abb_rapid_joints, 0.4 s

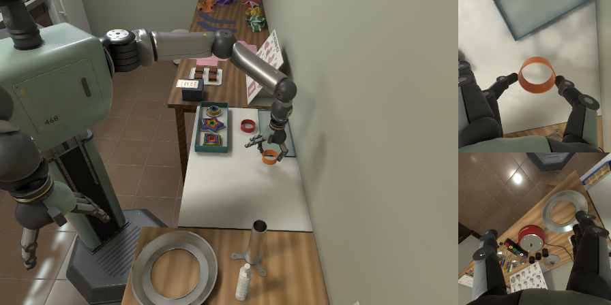R joints 145 38 -126 122 -70 36 76, 440 -204 356, 0 0 -100, 0 100 0, 126, tips 0 -75 145, 23 74 147, 0 74 147, -23 74 147. L joints 88 63 -104 71 -76 5 -75, 520 536 84, -4 0 -100, 99 13 -4, 61, tips 0 44 145, 23 -100 132, 0 -35 147, -23 -99 132. Torso joints 770. Base. Camera 860 -241 896, -41 58 -70, 79 61 5
T_ROB_R: MoveAbsJ [145.3,38.5,-125.9,122.0,-70.3,35.9,76.3], vmax, fine, tool0;
T_ROB_R: g_MoveTo 126.1;
T_ROB_R: Set_thumb [0.0,-75.3,145.1];
T_ROB_R: Set_index [23.0,73.6,146.7];
T_ROB_R: Set_middle [0.0,73.6,146.7];
T_ROB_R: Set_ring [-23.0,73.6,146.7];
T_ROB_L: MoveAbsJ [87.8,63.1,-104.3,70.6,-76.1,4.8,-74.6], vmax, fine, tool0;
T_ROB_L: g_MoveTo 61.2;
T_ROB_L: Set_thumb [0.0,43.8,144.9];
T_ROB_L: Set_index [23.0,-99.8,131.7];
T_ROB_L: Set_middle [0.0,-35.1,146.5];
T_ROB_L: Set_ring [-23.0,-99.1,132.3];
Set_torso [770.2];
Set_base [0.0,0.0,0.0];

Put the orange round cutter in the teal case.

T_ROB_R: MoveAbsJ [144.9,38.6,-125.7,122.0,-70.4,35.7,76.3], vmax, fine, tool0;
T_ROB_L: MoveAbsJ [96.0,75.3,-112.4,82.8,-75.7,4.1,-75.1], vmax, fine, tool0;
T_ROB_L: g_MoveTo 46.5;
T_ROB_L: Set_thumb [0.0,39.8,144.9];
T_ROB_L: Set_index [23.0,-93.6,136.2];
T_ROB_L: Set_middle [0.0,-31.1,145.6];
T_ROB_L: Set_ring [-23.0,-93.4,136.7];
Set_torso [771.2];
